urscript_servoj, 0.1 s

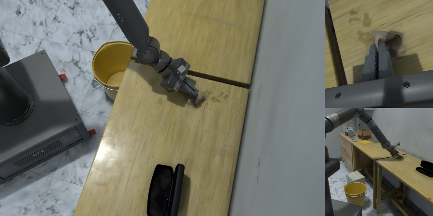R joints 17 64 -30 91 1 -16 -145, 634 -514 708, 43 -63 -64, -82 -57 0, 3. Camera 271 -885 1700, 22 34 -91, 86 -50 2
servoj([0.2881, 1.1252, -0.5212, 1.5887, 0.0180, -0.2846, -2.5296])
rq_move(247)

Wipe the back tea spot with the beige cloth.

servoj([0.2978, 1.1315, -0.5176, 1.5701, 0.0103, -0.2793, -2.5317])
rq_move(255)
